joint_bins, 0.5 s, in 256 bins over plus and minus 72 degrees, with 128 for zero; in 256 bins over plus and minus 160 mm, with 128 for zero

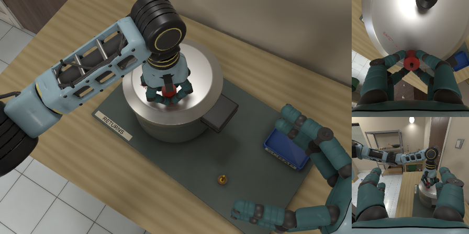R joints 33 19 -1 101 -74 89 -134, 476 -90 436, -1 100 -7, 100 1 -4, 112, tips 19 -66 131, 19 66 131, -19 66 131, -19 -66 131. L joints 65 13 -46 60 48 -106 164, 592 139 213, 0 0 -100, 67 -74 0, 17, tips 19 18 131, 19 -16 131, -19 -7 129, -19 10 130. Torso joints 794. Base. Camera 344 -61 807, 32 24 -92, 52 -86 -5

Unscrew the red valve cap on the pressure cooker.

128 128 128 128 128 128 128 255 128 128 128 128 128 128 128 128 128 128 128 128 128 128 128 128 128 128 128 0 127 121 125 128 142 123 128 140 123 128 115 123 128 128 128 128
